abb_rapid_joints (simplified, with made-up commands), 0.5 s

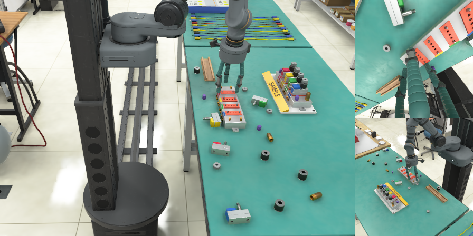R joints 11 6 29 143 35 14 -57, 440 -58 49, 0 14 -99, -2 -99 -14, 68. Torso joints 807. Base. Camera 156 -1263 759, 6 81 -58, 100 -5 3
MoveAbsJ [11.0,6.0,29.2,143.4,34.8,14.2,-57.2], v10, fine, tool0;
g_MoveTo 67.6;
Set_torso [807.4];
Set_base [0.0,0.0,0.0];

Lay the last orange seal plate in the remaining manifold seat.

MoveAbsJ [10.6,6.7,30.1,143.6,38.4,13.3,-60.6], v10, fine, tool0;
g_MoveTo 63.0;
Set_base [0.0,0.1,0.0];
